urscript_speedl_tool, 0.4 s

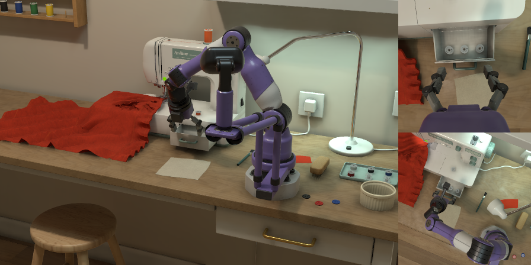R -35 700 1738, 16 90 41, 92 1 -38, 74. Camera 777, 0 37 93, 100 0 0

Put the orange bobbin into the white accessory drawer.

speedl(in_tool([0.184, -0.023, -0.026, 0.00, 0.11, -0.01]), a=5)
rq_move(78)
